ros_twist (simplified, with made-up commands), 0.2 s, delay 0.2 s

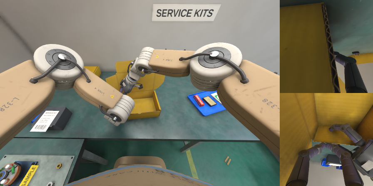R 463 124 896, -1 52 -86, -99 -13 -7, 0, tips 0 -9 145, 0 5 146. L 448 130 832, 69 14 -71, -11 99 8, 6, tips 0 11 144, 0 -11 144. Base. Head 0 48. Camera 104 1 1332, 66 0 -75, 0 -100 0

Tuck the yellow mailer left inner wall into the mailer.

right_twist: {linear: {x: 0.002, y: 0.003, z: -0.021}, angular: {x: 0.00, y: 0.00, z: 0.00}}
right_gripper: {position: 0.000}
right_thumb: {thumb_x: 0.000, thumb_y: 0.000, thumb_z: 0.000}
right_index: {index_x: 0.000, index_y: 0.000, index_z: 0.000}
left_twist: {linear: {x: -0.001, y: -0.002, z: 0.001}, angular: {x: 0.00, y: 0.00, z: 0.00}}
left_gripper: {position: 0.000}
left_thumb: {thumb_x: 0.000, thumb_y: 0.000, thumb_z: 0.000}
left_index: {index_x: 0.000, index_y: -0.005, index_z: 0.005}
cmd_vel: {linear: {x: 0.000, y: 0.000}, angular: {z: 0.00}}
head: {pan: 0.00, tilt: 0.00}
